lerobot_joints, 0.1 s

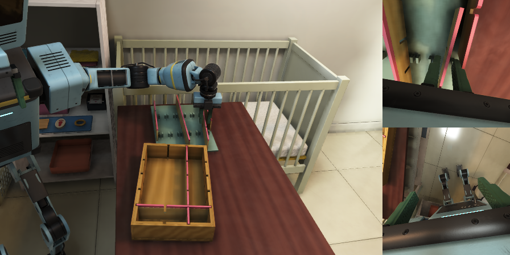R joints 152 5 -67 84 121 -115 93, 365 21 404, 0 0 -100, 0 -100 0, 110. L joints 5 72 48 76 -111 105 115, 309 737 67, 1 -1 -100, 61 79 0, 22. Torso joints 354. Base. Camera 1026 -36 772, -58 57 -58, 66 75 7
{"right_j1.pos": 151.8, "right_j2.pos": 4.6, "right_j3.pos": -66.7, "right_j4.pos": 83.9, "right_j5.pos": 121.3, "right_j6.pos": -115.4, "right_j7.pos": 93.1, "right_grip.pos": 100, "left_j1.pos": 4.9, "left_j2.pos": 72.0, "left_j3.pos": 48.2, "left_j4.pos": 76.5, "left_j5.pos": -110.6, "left_j6.pos": 105.4, "left_j7.pos": 115.0, "left_grip.pos": 20, "t1.pos": 353.7, "forward.pos": 0.0, "left.pos": 0.0, "turn_left.pos": 0.0}

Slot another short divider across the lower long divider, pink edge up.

{"right_j1.pos": 151.8, "right_j2.pos": 4.6, "right_j3.pos": -66.7, "right_j4.pos": 83.9, "right_j5.pos": 121.3, "right_j6.pos": -115.4, "right_j7.pos": 93.1, "right_grip.pos": 100, "left_j1.pos": 4.8, "left_j2.pos": 71.4, "left_j3.pos": 47.3, "left_j4.pos": 76.4, "left_j5.pos": -110.7, "left_j6.pos": 104.3, "left_j7.pos": 115.0, "left_grip.pos": 20, "t1.pos": 353.7, "forward.pos": 0.1, "left.pos": -0.1, "turn_left.pos": 0.0}
